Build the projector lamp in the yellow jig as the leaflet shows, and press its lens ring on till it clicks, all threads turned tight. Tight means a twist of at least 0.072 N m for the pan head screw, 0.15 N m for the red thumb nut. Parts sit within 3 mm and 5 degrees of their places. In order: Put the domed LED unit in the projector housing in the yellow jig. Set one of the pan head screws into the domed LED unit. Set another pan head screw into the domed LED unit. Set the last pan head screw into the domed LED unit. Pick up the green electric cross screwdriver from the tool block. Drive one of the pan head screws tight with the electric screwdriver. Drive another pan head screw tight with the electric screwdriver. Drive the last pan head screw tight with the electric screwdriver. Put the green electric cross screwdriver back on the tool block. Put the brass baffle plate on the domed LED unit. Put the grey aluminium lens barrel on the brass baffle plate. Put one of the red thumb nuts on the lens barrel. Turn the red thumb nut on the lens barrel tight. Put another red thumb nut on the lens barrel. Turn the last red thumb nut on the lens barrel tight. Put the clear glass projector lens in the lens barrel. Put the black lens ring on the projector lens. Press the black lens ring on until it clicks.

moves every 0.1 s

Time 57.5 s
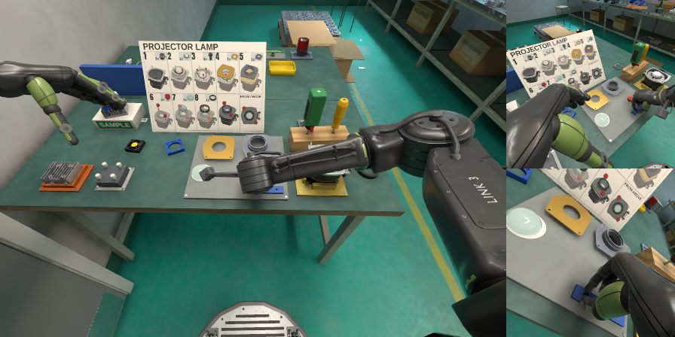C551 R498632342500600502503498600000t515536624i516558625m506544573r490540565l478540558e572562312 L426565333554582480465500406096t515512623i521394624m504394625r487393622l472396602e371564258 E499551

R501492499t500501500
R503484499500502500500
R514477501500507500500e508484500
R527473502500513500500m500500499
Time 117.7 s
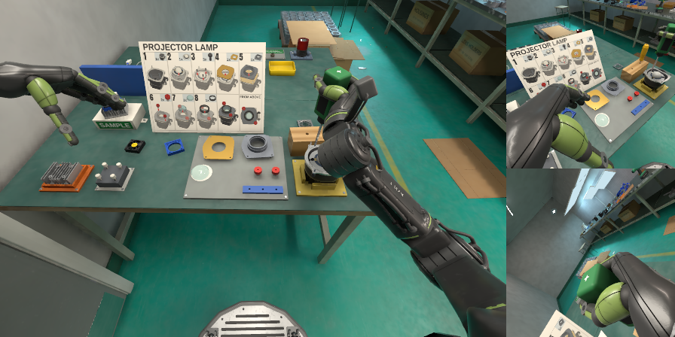C551 R540562369460500592592500540010t515530623i522559625m505551624r488556621l473573609e588606281 L425566334554582480465500406096t515512623i521394624m504394625r487393622l472396602e370564258 E499551

R504498539500522500500e457494531
R505499539500523499500e457489530
R505498539499523499500e457483530
R505501537499521500500e459480527
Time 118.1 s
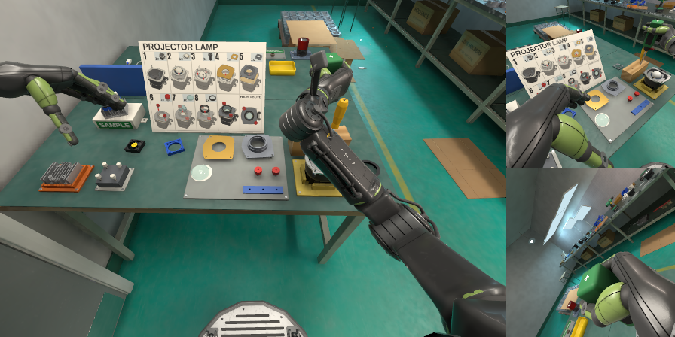C551 R544561386492500600600499508010t515530623i522559625m504552625r488556621l472573609e570602294 L426566333554582480465500406096t515512623i521394624m504394625r487393622l472396602e371564258 E499551

R503511526500515500500e471488516
R502522513500509500500e484498504
R502524504
R502517500
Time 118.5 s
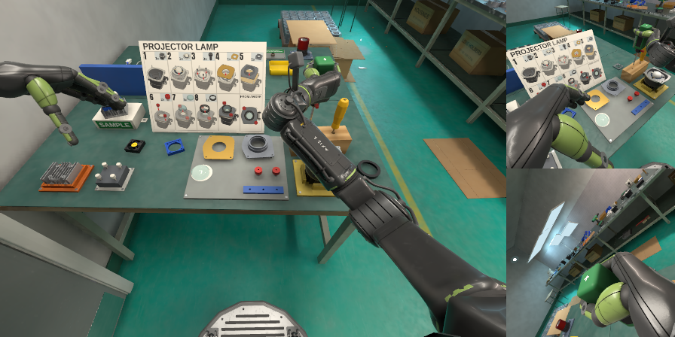C551 R545569394508500600600499492010t515530623i522559625m504552625r488556621l472573609e563600297 L426566333554582480465500406096t515512623i521394624m504394625r487393622l472396602e371564257 E499551

R501509498
R501502498
hold
hold
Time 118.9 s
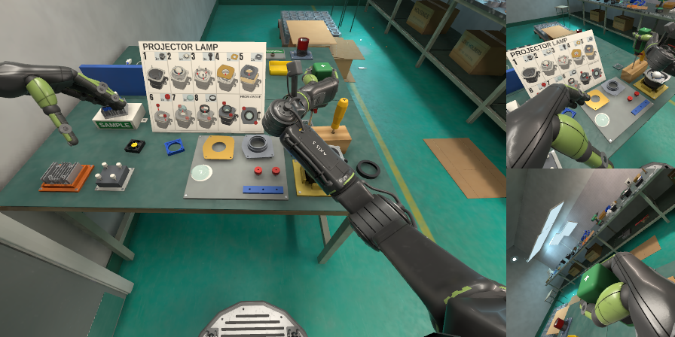C551 R545572394508500600600499492010t515530623i522559625m504552625r488556621l472573609e562601296 L426566333554582480465500406096t515512623i521394624m504394625r487393622l472396602e371564258 E499551

hold
Rt502526491m500497498r501495498
hold
R502497499
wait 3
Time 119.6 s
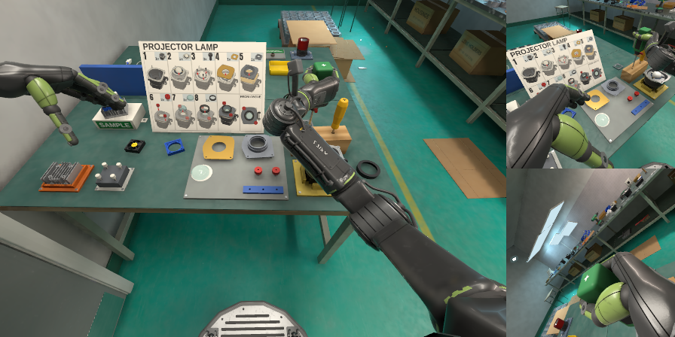C551 R545571394508500600600499492010t515530623i522559625m504551624r488556621l473573609e563601296 L426566333554582480465500406096t515512623i521394624m504394625r487393622l472396602e371564258 E499551

R503502500499500501500
R505506501498500502500
R504512501
R502516500
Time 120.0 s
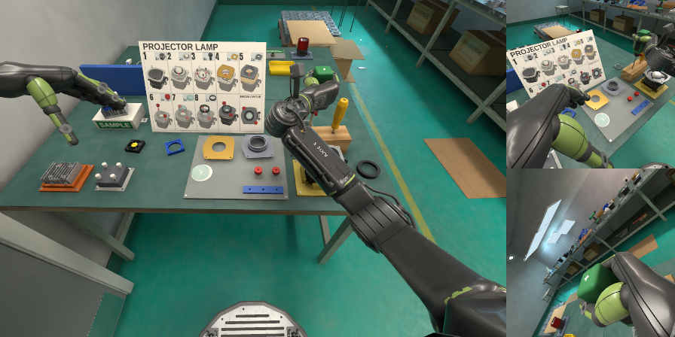C551 R546575395508501600600501492010t515530623i522559625m504551624r488556621l473573609e563601296 L426566333554582480465500406096t515512623i521394624m504394625r487393622l472396602e371564258 E499551

R501519499
R501519498
R501519498
R501517499e500503498
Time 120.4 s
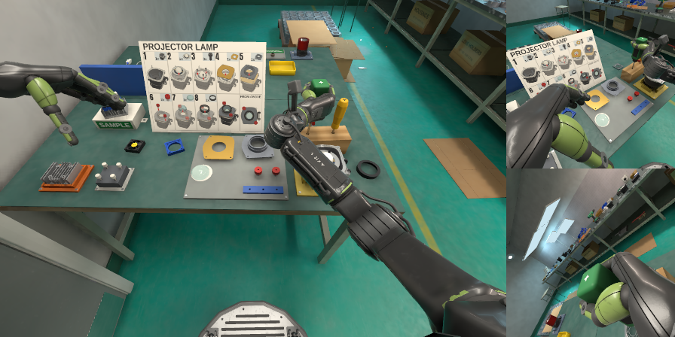C551 R546584395508501600600501492010t515530623i522559625m504551624r488556621l473573609e562604293 L426566333554582480465500406096t515512623i521394624m504394625r487393622l472396602e371564258 E499551

R501513499e501501499
R501510499
R501507498
R500505498
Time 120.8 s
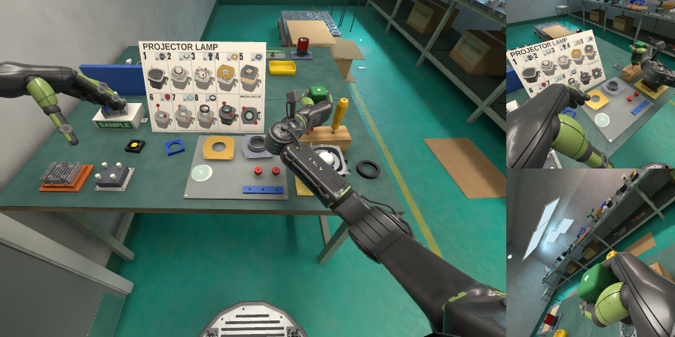C551 R547589395508501600600501492010t515530623i522559625m504551624r488556621l473573609e563605292 L426566333554582480465500406096t515512623i521394624m504394625r487393622l472396602e371564258 E499551

R501502499
R501500499
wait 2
R501499499t501514497i499493498m500499500r500498499
Rt499500500i500499500m500499500r500499500l500501500
Rt500498500i500502500m500502500r500502500l500502500
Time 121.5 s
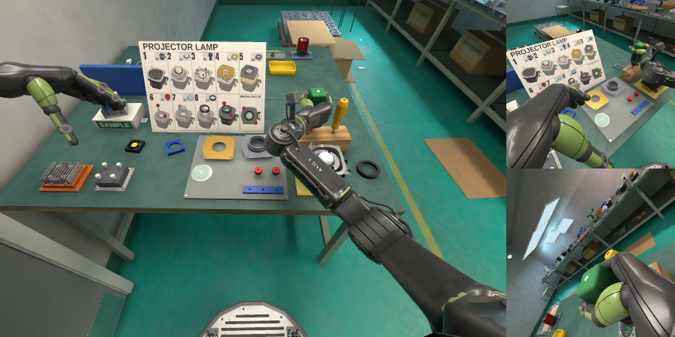C551 R547590395508501600600501492014t515527623i521560625m504552624r488557621l472574609e563606292 L426566333554582480465500406096t515512623i521394624m504394625r487393622l472396602e371564258 E499551

Rt500497500i500504500m500504500r500504500l500505500
Rt501491500i500512500m500519501r500512500l499510500
Rt501477501i500526500m500529501r500525500l499518499
Rt500480500i500520500m500523500r500521501l501514499
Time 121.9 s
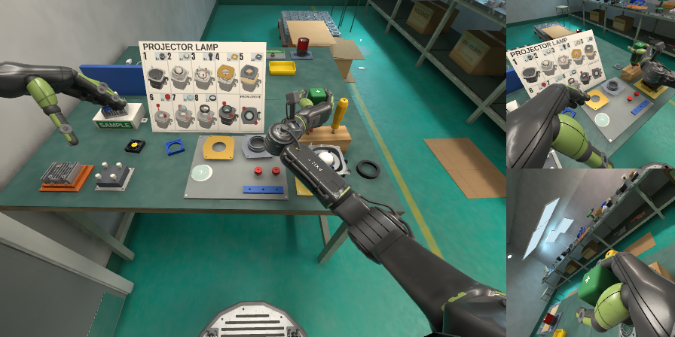C551 R546590395508502600600501492049t515512624i521578625m504574625r488575621l471590609e563606292 L426566333554582480465500406096t515512623i521394624m504394625r487393622l472396602e371564258 E499551

Rt500491500i500511500m500514500r500515500l502504500
Rt500502500r500505500l501500500
Rm500503500
R500499495
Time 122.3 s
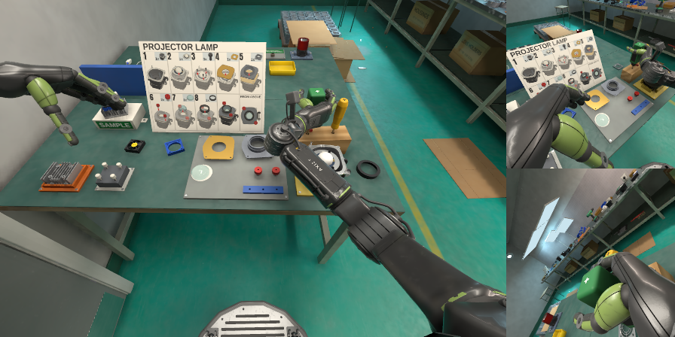C551 R546590395508502600600501492059t515510624i521583625m504583625r488584622l472592608e563606292 L426566333554582480465500406096t515512623i521394624m504394625r487393622l472396602e371564258 E499551

R500498489
R499497481l500499500
R498496474l500497501
R497495467l500495501e508510488
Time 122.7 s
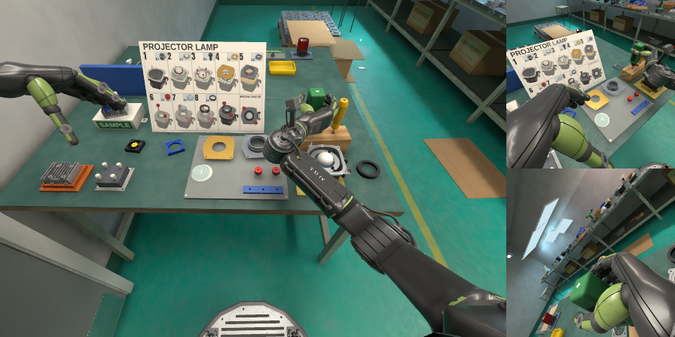C551 R545589386508502600600501492058t515510624i521583625m504583625r488584622l472590609e564609288 L426566333554582480465500406096t515512623i521394624m504394625r487393622l472396602e371564258 E499551

R496490462l500495501e508510488
R496487463l500497500e506509489
R497485467e504506491
R497486473e502504494
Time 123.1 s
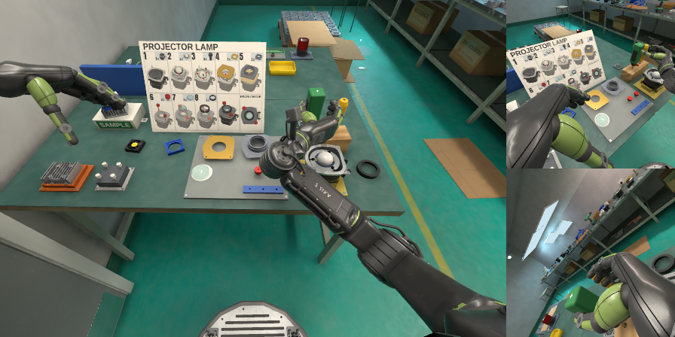C551 R543584372507502600600501493058t515510624i521583625m504583625r488584622l472586609e568613283 L426565334554582480465500406096t515512623i521394624m504394625r487393622l472396602e371564258 E499551

R498489480e500502496
R500494488e499501498
R501497495
hold
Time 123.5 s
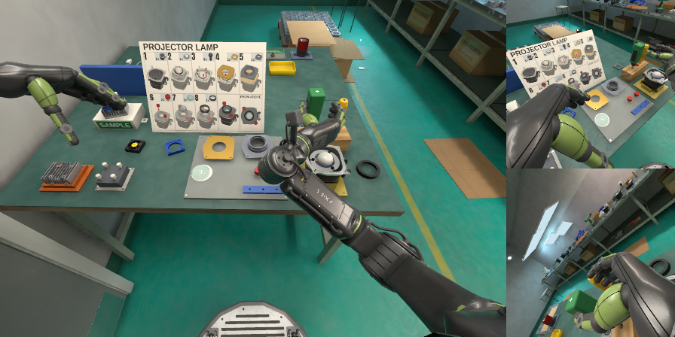C551 R542582368508502600600501492058t515510624i521583625m504583625r488584622l472586609e568614282 L426566334554582480465500406096t515512623i521394624m504394625r487393622l472396602e371564258 E499551

hold
hold
hold
R500499499
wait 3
Rt500499500i500501500m500499500
Rt500495501i498507501m500489497r500494499l500499500
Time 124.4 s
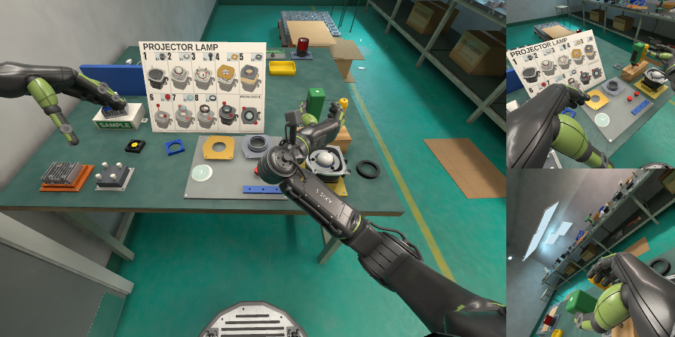C551 R542582368508502600600501492059t515510624i521584625m504583625r488584622l472586609e568614282 L426566334554582480465500406096t515512623i521394624m504394625r487393622l472396602e371564258 E499551

Rt500487501i496515501m501468479r500473488l502482499
Rt500482499i495518498m502463461r501461469l506460486
Rt500483498i496514497m502474456r502465455l507455462
Rm501490474r502483458l504473456
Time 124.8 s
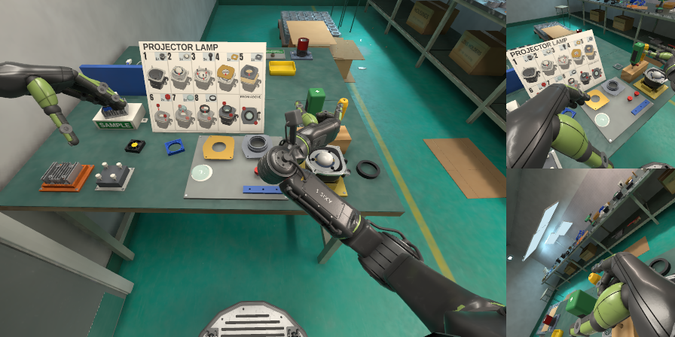C551 R542582368508502600600501492066t515492624i516601625m506545588r489544591l478546594e568614282 L426566334554582480465500406096t515512623i521394624m504394625r487393622l472396602e371564258 E499551

Rr501496476l500494468
Rm500500495
Rr500500498l501500496
Rr500500499l501499497
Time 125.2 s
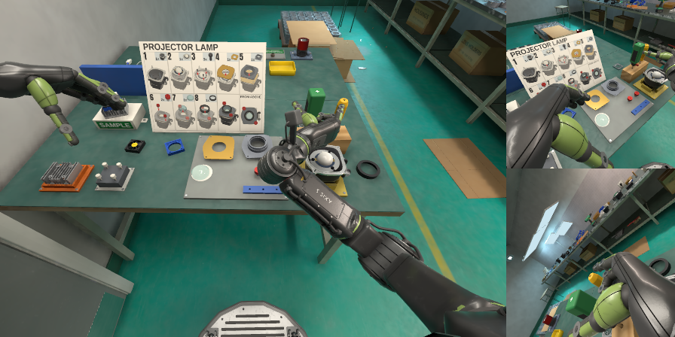C551 R542582368508502600600501492071t515488623i516604624m506543575r490540567l478539562e568614282 L426566334554582480465500406096t515512623i521394624m504394625r487393622l472396602e371564258 E499551

Rl501500498
hold
Rl500500499
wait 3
R497502498498498498500t500511501i499494501
R491505496495495495500t500516500i499488501
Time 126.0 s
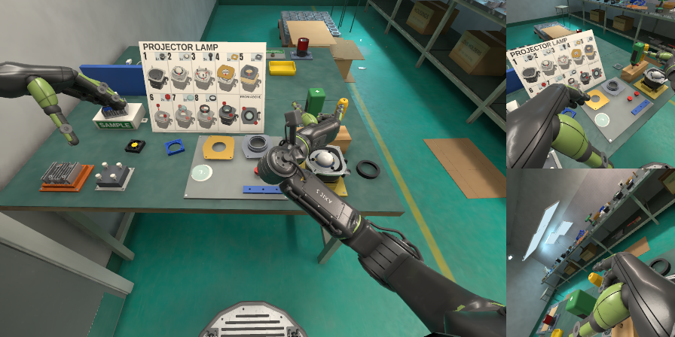C551 R541582367507503600600499493068t515490623i515603625m506543574r490540567l479539560e568614282 L426566334554582480465500406096t515512623i521394624m504394625r487393622l472396602e371564258 E499551

R484509494491491492500t500515498i500488500e497507492
R479511493488488489500t500511493i500493499e496509490
R474514492485486487500t500512486i500491489e500505493
R471515492484484486500t501511485i501488482e503500498
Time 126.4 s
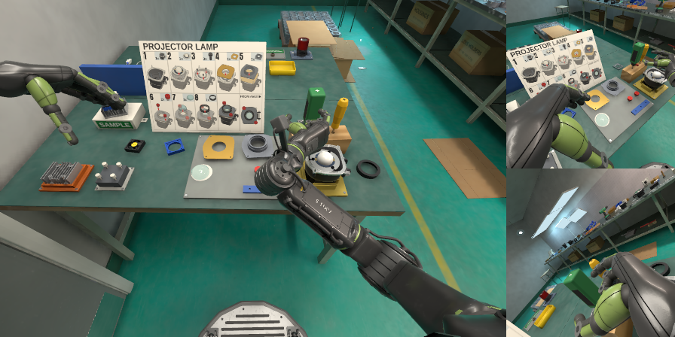C551 R532588365492520598598484511041t515510617i515588624m506543574r490540567l479539560e568616279 L426565334554582480465500406096t515512623i521394624m504394625r487393622l472396602e371564258 E499551

R470517494484483485500t500505491i501489484e502498501
R469517496483483485500t500502497i500498496e500497505
R469516498483484485500t500510497i500494502m500500499r500500498l500501499e497494509
R469515501483483486500t500503498i500498498m500501500r500500499l500501500e496491513
